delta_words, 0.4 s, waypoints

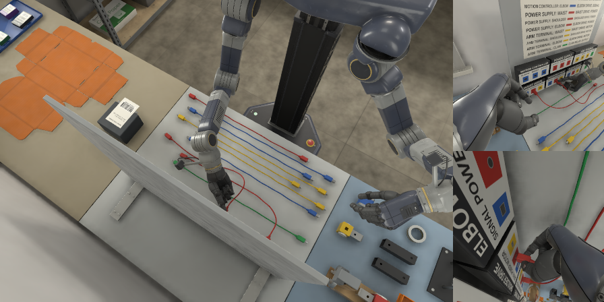R -35 981 195, 34 1 -94, 4 100 3, 0, tips 14 37 123, 16 58 126, 7 45 63, -10 43 56, -22 41 51. L 329 779 173, -51 79 35, 72 17 67, 12, tips 15 -28 124, 16 -65 125, 6 -44 74, -10 -40 66, -22 -39 60. Base. Camera 1056, -2 92 38, 100 3 0

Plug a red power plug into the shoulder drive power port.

R left 3 up 1 near 3 tipnear 1 cw 1t506530485i507465481m500500500r500500499l501499500 L left 1 down 1 near 1 tipaway 0 close 1t500499500i500500500m500500501r500500500l500500500 B500500500
